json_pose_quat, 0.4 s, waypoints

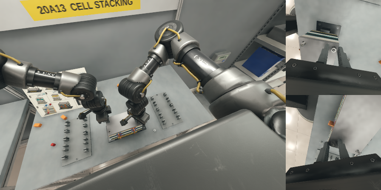R 341 -85 1018, 0 -1 -100, 83 55 0, 26. L 425 85 1018, 0 -1 -100, 100 -5 0, 26. Base. Camera 119 -25 1601, 55 -21 -81, -35 -94 0
{"right": {"position": [0.341, -0.085, 1.018], "rotation": [0.004, 0.473, 0.881, -0.002], "gripper": 0.026}, "left": {"position": [0.425, 0.085, 1.018], "rotation": [0.004, 0.726, 0.688, -0.004], "gripper": 0.026}, "base": [0.000, 0.000, 0.000]}

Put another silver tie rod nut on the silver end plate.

{"right": {"position": [0.352, -0.098, 1.038], "rotation": [0.003, 0.469, 0.883, -0.002], "gripper": 0.037}, "left": {"position": [0.427, 0.095, 1.047], "rotation": [-0.003, 0.683, 0.730, -0.005], "gripper": 0.066}}
